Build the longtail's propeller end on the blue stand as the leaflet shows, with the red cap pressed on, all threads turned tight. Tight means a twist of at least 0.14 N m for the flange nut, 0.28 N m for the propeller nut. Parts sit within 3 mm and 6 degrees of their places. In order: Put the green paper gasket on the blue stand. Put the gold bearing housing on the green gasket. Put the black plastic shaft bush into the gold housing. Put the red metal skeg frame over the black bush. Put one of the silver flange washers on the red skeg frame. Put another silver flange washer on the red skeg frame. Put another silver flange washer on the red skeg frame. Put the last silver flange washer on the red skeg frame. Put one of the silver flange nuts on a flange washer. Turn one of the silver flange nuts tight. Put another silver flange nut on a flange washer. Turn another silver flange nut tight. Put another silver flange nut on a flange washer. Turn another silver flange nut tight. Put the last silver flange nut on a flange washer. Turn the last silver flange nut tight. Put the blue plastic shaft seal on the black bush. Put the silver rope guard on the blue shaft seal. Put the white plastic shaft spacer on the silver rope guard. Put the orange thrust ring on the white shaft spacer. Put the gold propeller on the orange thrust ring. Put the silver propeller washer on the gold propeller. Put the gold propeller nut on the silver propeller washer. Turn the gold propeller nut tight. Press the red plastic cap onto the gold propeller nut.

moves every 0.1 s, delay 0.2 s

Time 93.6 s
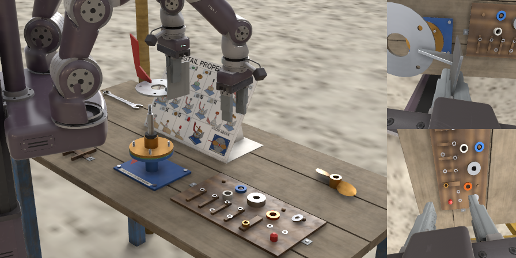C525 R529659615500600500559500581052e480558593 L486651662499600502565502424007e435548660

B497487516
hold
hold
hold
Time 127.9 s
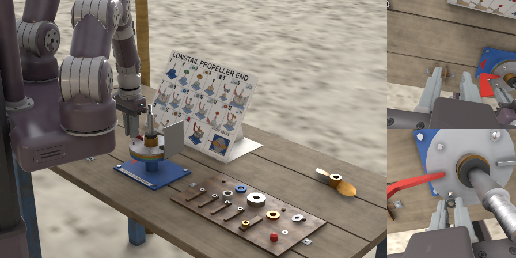C525 R454705680500600499571499429014e449592637 L442659741500600500571500430030e418556695

R499504498
hold
hold
R500499499
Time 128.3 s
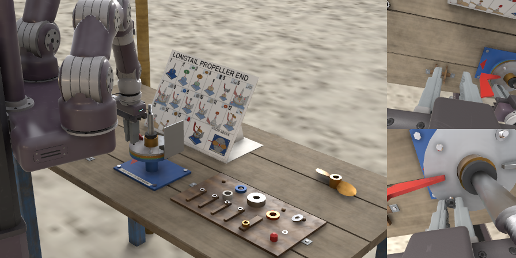C525 R454709680500600499571499429014e449595638 L442659741500600500571500430030e418556695

hold
R500501499
R500502499
R500502499
R500502499
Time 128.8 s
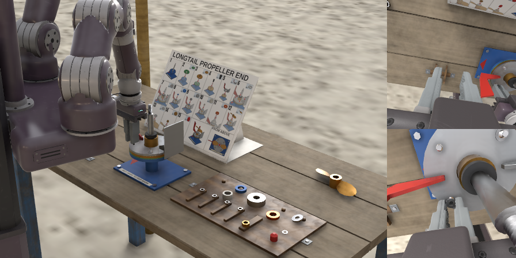C525 R454709680500600499571499429014e449596638 L442659741500600500571500430030e418556695

hold
hold
hold
hold
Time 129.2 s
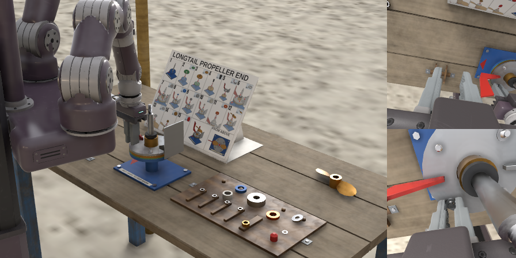C525 R454710680500600499571499429014e449596639 L442659741500600500571500430030e418556695

R500503499
R500506499
R500505499
R500502499500500500511
hold
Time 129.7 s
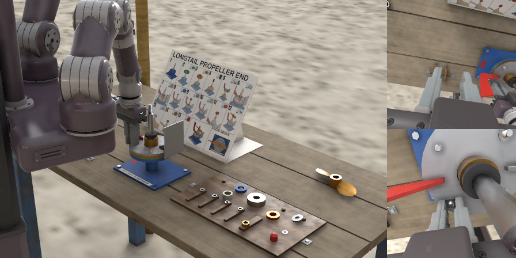C525 R454712680500600499571499429014e449598639 L442659741500600500571500430030e418556695

R499500498
hold
hold
R500486498
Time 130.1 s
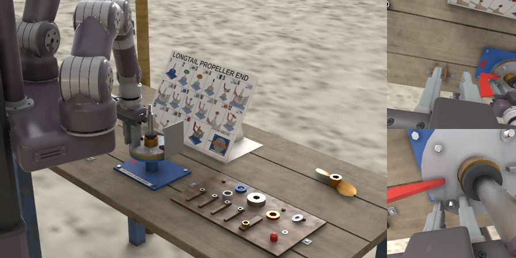C525 R454712680500600499571499429025e449598639 L442659741500600500571500430030e418556695

R500473494500500500503
R503466480
R507468462
R517478450
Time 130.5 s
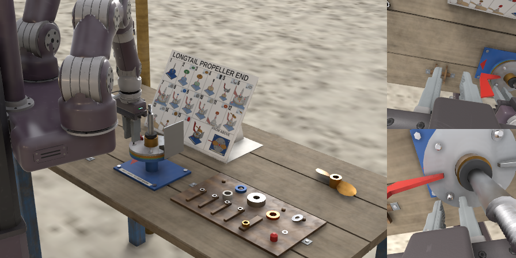C525 R455703677500600500571499429028e450589635 L442659741500600500571500430030e418556695

R528490445
R539501448
R547507453499500499500
R552511457
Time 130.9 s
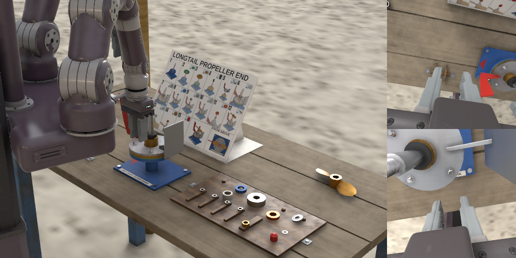C525 R468698654500600500571500429028e457578625 L442659741500600500571500430030e418556695

R554513459
R554514460
R554514460
R555514461
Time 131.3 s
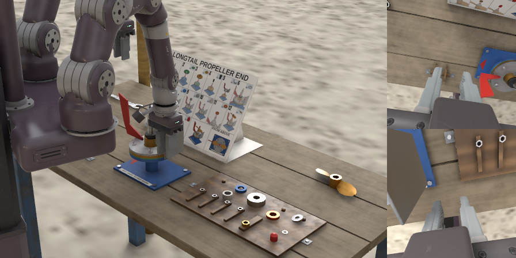C525 R490704637499600500571500429028e474580618 L442659741500600500571500430030e418556695

R556515462
R556515463
R556516463
R556516463
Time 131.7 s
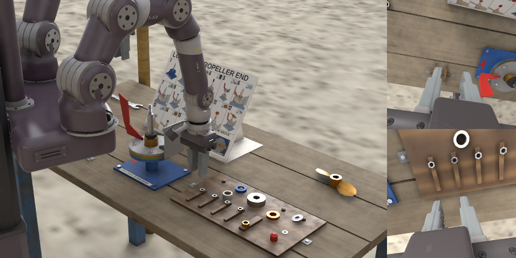C525 R510709624499600500571500429028e491587608 L442659741500600500571500430030e418556695

R557516464
R557516464
R556516464
R556516465
